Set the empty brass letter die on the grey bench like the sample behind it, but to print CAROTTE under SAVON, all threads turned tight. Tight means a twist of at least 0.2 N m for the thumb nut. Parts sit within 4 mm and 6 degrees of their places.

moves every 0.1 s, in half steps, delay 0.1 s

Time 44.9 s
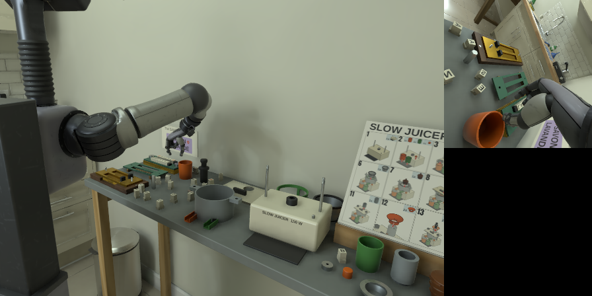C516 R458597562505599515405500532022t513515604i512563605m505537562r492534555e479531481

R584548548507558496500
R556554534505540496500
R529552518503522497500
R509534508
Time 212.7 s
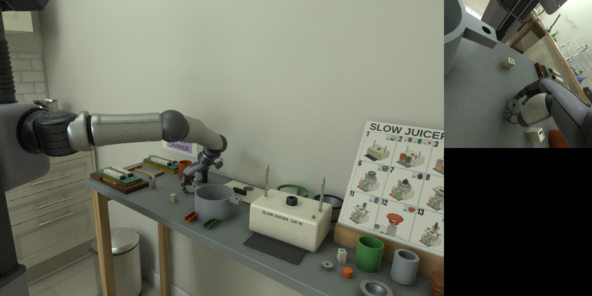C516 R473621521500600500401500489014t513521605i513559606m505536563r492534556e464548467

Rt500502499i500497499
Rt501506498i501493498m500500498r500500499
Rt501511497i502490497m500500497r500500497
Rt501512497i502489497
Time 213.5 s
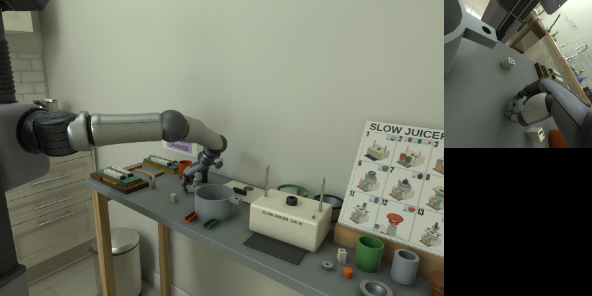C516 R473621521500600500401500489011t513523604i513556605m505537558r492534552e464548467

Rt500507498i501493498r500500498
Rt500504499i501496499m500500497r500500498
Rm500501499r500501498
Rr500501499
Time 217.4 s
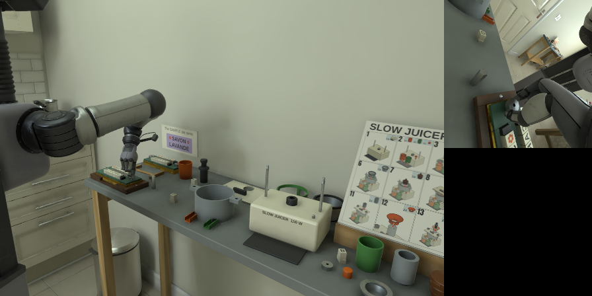C516 R415610531500600500494500400012t513523604i512556605m505538553r492536547e444537495

R497506499
R497504499
R497502499
Rt500508499i502492498
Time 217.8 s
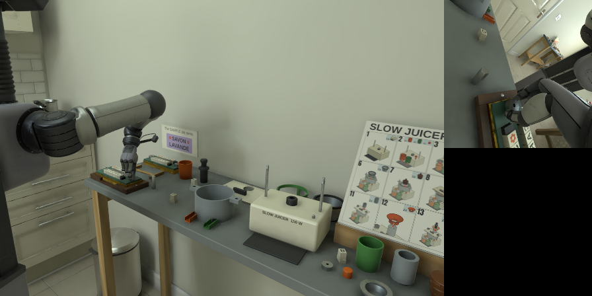C516 R415611531500600500494500400012t513522604i512556605m505538553r492536547e444538496

Rt500507499i501494498
Rt500506499i501495499m500500501r500500501
Rm500500502r500499502
R497498499502512499500
R497500499502534499500m500500502e516508486
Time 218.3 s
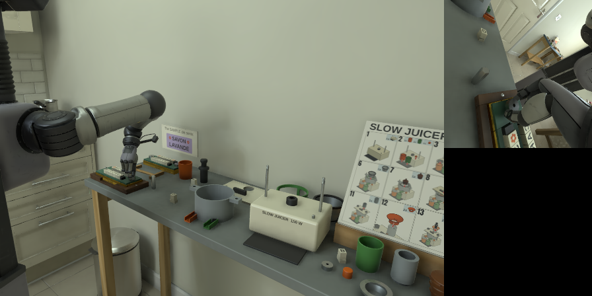C516 R415611531500600500493500400012t513522605i513556605m505537554r492535549e444538496

R499500498500554500500
R499500498500564500500
R497500499500566500500
R497500499500566500500
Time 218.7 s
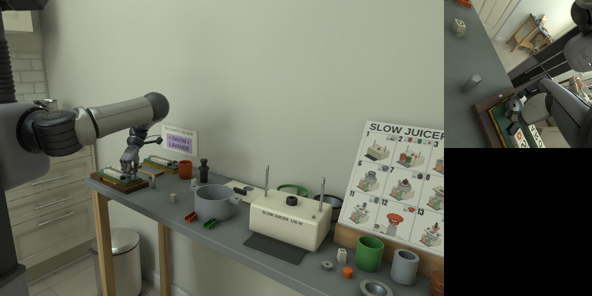C516 R415611531500600500459500409012t511522605i513556606m505537555r492535549e448539492

R497500499500554500500t501503499i500497499
R497500499500532500500t501500500i500499500
R491500505t500499500i500502500
R481500513t500499500
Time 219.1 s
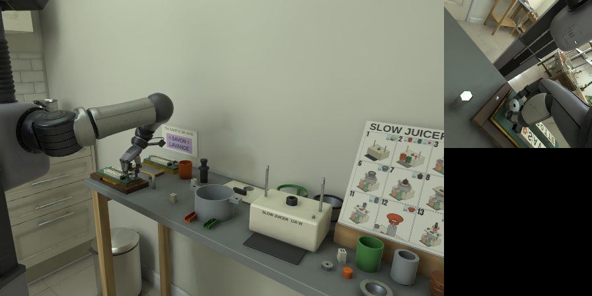C516 R415612531500600500438500421014t511521605i513557606m505538556r492535549e451539489

R474498511
R475498496
R490498478t501500500m500499503r500499503
R512498466m500499504r500499504e524502471
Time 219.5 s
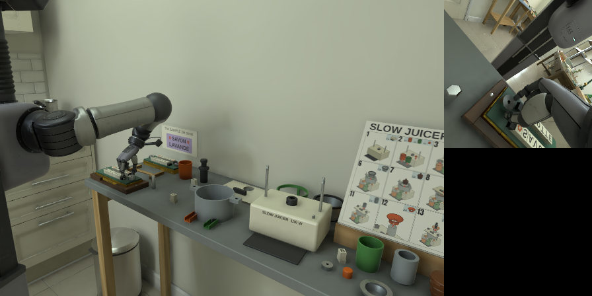C516 R412612531500600500438500421017t511519605i513558606m505537556r492535550e450539490

R530498469t502502500i500499500m500499504r500499504
R540498474t506506500m500500502
R537498492t508509500
R527498516t506509499
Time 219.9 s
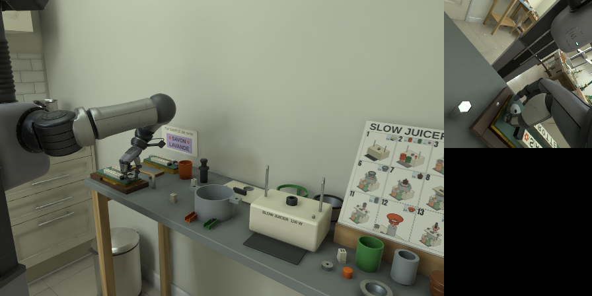C516 R418611527500600500438500421015t512520605i513558606m505536560r492534554e454539485

R506498536t501502500m500500501r500500501
R482500542t499499500m500500502
R467500532i499500500r500500501
R456498525i499497499
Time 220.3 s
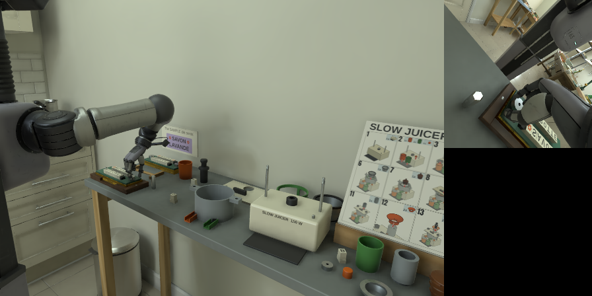C516 R417611532500600499439500421016t513522605i514564606m505536562r492534555e451540489

R457500510t499499500i498493499
R470500485i499491499
R490498463i500496499
R513498456i500499500
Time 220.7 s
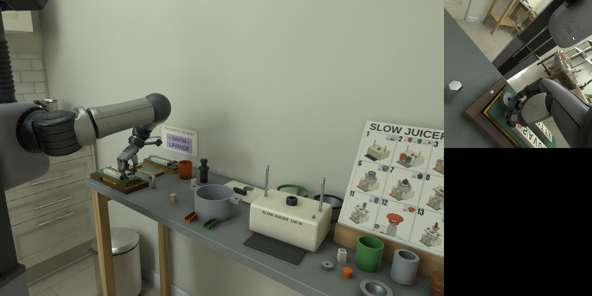C516 R412612532500600500438500421013t512520605i512556605m505536562r492534555e450539490

R530498465i500501500
R538500475t505505499
R535498492t507509499i500501500
R525498517t505508499
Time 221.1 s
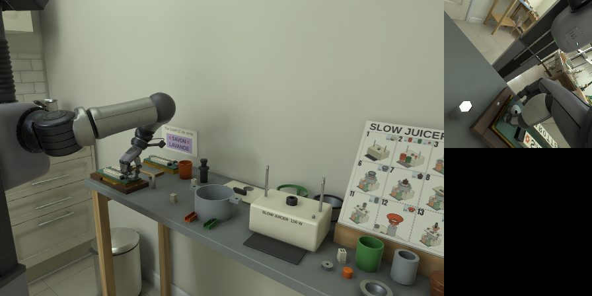C516 R418611527500600500438500421014t512520604i513557605m505536562r492534555e454538485

R506498536t501502500r500500501
R482500540t499499500
R467500532
R458498525e480506523
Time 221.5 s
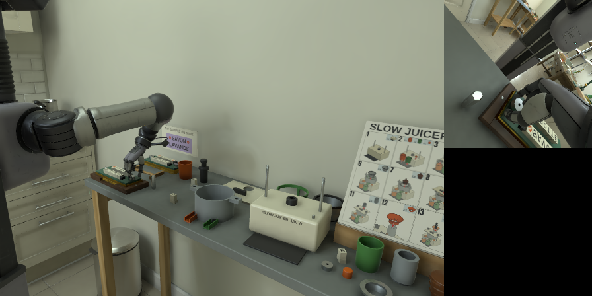C516 R417611532500600499438500421016t513521604i513564606m505536562r492534556e450539490

R459500510i499492499e491506511
R470500485i500491499
R490498463i500496499
R513496458i500499500m500500501
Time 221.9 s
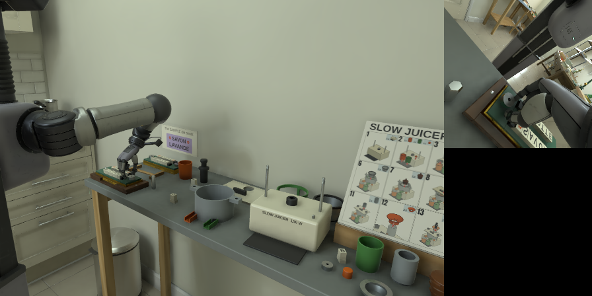C516 R412612532500600500438500421013t512521604i513556605m505536562r492534556e450539490

R530498465i500501500
R538500475t505505500
R535498490t507508500i500501500
R525498517t505508500
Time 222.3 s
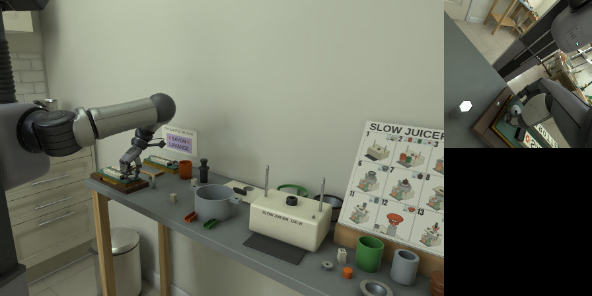C516 R418612527500600500438500421014t512520604i513557605m505536563r492534556e454539485

R506498536t501502500
R482500542
R467498532t499499500
R456498525t499499500
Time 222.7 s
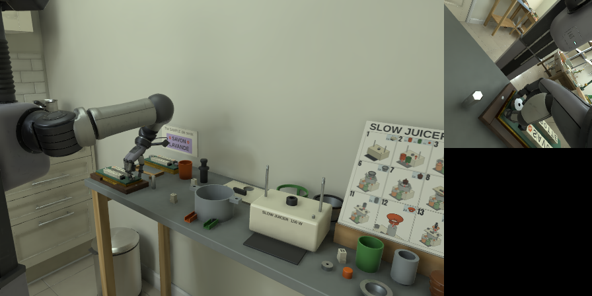C516 R417611532500600499438500421016t513522604i514564606m505536563r492534556e450540490

R460500518i499492499
Ri499491499
Ri500496500
Ri500499500
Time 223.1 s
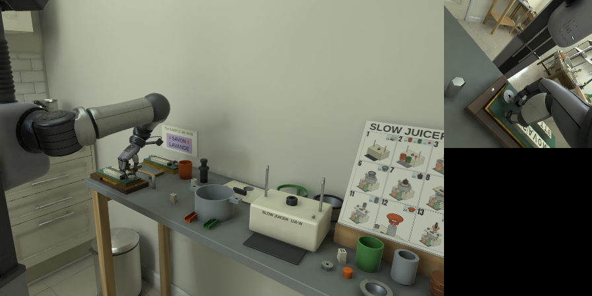C516 R412612535500600500438500421012t513521604i512556605m505536563r492534556e448540492

Ri500501500
hold
R495498491i500501500
R491498473
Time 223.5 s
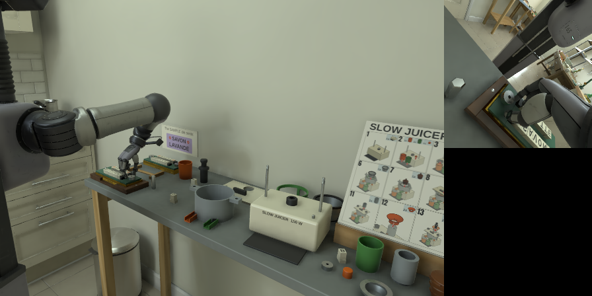C516 R412612534500600500438500421013t513521604i513557605m505536563r492534556e448539492

R497498461
R514498459
R529498467e526500466
R538500475t505505500e524508471
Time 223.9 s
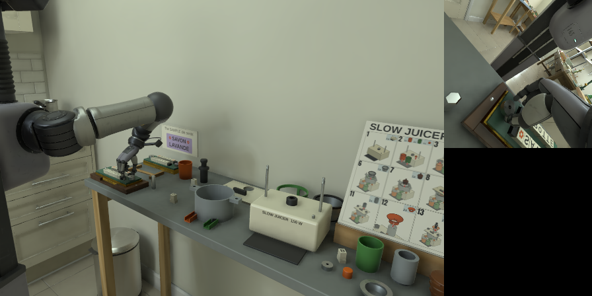C516 R414611529500600501438501421020t507514605i513557605m505536563r492534556e452538487

R535500490t507508499e512506485
R525498517t505508499e496508508
R506498536t501502500
R482498542
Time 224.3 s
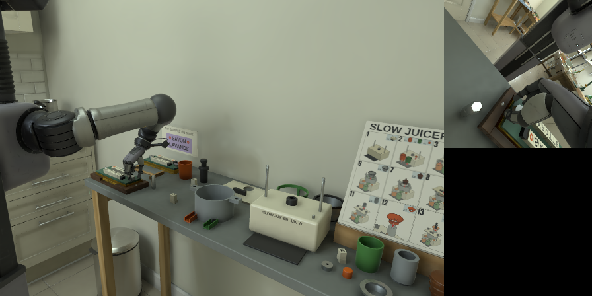C516 R419611530500600500438500421012t514523604i513557605m505536563r492534556e453540487

R467500532t499499500
R456498525t499499500
R457500510i499492499
R470500485i499492499
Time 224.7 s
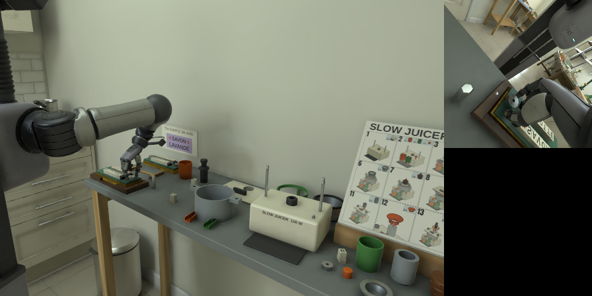C516 R413612534500600500438500421014t513521604i513560606m505536563r492534556e449540491

R492498463
R515498457i500499500
R530498465i500501500
R538498475t505505500
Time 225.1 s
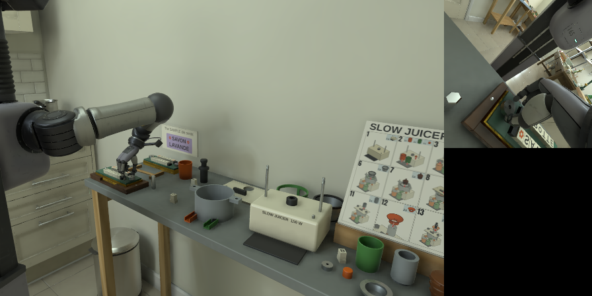C516 R414612529500600501438501421019t507514605i513557605m505536563r492534556e452539487

R533498491t507508499
R525498517t504508499
R506500536t501502500
R482500542t499499500
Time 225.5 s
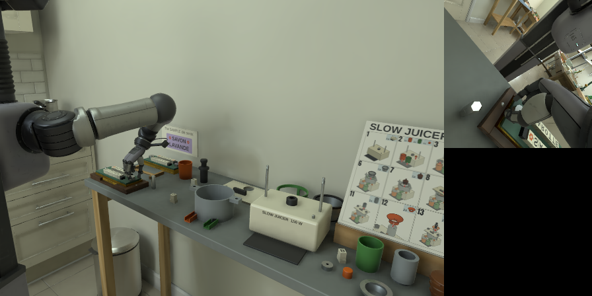C516 R419611530500600500438500421012t514523604i512557605m505536563r492534556e453539487

R467498532
R456498525t499499500
R459500510i499492499
R470500485i500491499
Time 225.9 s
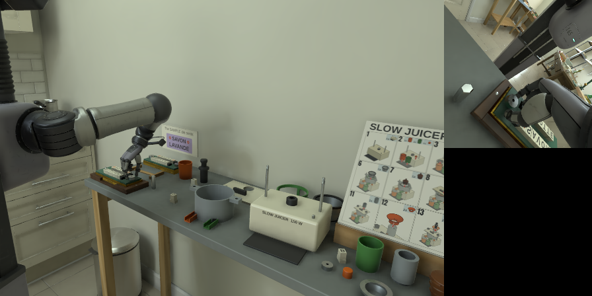C516 R413611534500600500438500421014t513521604i512560605m505536563r492534556e449539492

R492498463i500496499
R513498456i500499500e528498465
R528498465i500501500e528504465
R538498475t505505500
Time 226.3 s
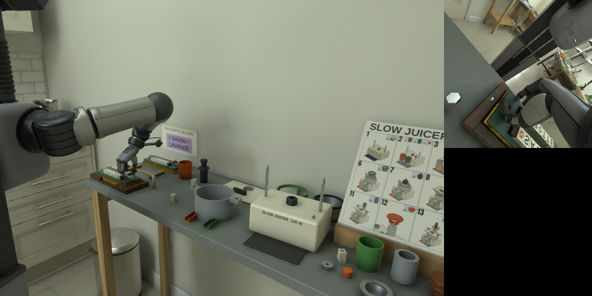C516 R414611529500600501438501421020t507514605i513557605m505536563r492534556e452539487

R535498492t507508499i500501500
R525498517t505509499
R506500536t501502500
R482500540
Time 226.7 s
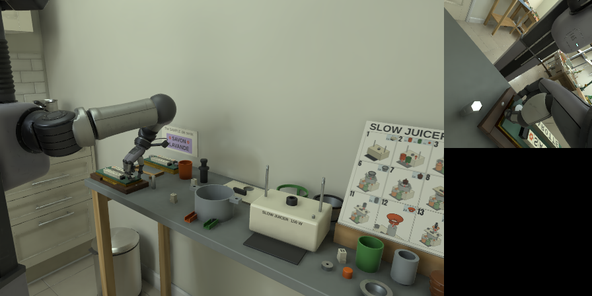C516 R419611530500600500438500421011t514523604i513557605m505536563r492534556e453539487

R467498532t499498500
R456498525t499499500
R459500510i499492499
R472500484i500491499
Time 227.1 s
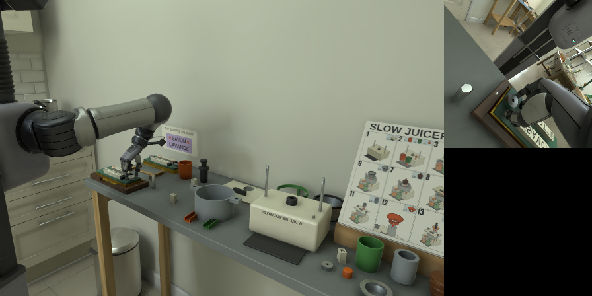C516 R413612534500600500438500421014t513521604i513560605m505536563r492534556e449540491

R492498463i500496500
R513498456i500500501
R528498465i500501500
R538500475t505505500i500501500
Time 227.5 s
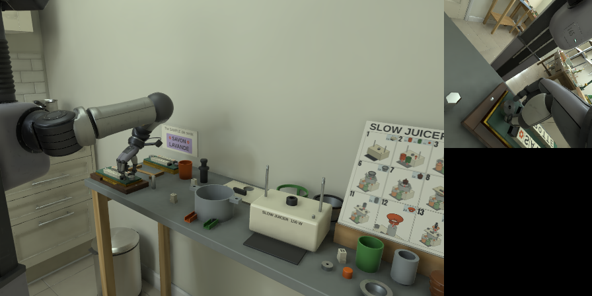C516 R414611529500600501438501421020t507514605i513557606m505536563r492534556e452538487

R535498492t507509500
R525498517t505508499
R506498536t501502500
R482500540t499499500
